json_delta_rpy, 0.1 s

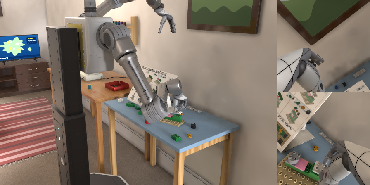R 529 -198 72, -2 6 -100, 96 29 -1, 14, tips 16 29 123, 18 70 124, 7 49 68, -11 46 61. L 621 43 555, 0 0 -100, -100 0 0, 104, tips 9 10 133, 25 -112 135, 6 -113 135, -11 -113 131. Base. Camera -512 -1299 687, 53 79 -31, 83 -56 -1

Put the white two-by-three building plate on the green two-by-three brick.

{"right": {"position": {"x": 0.1, "y": -0.3, "z": -1.3}, "grip": 0.00}}
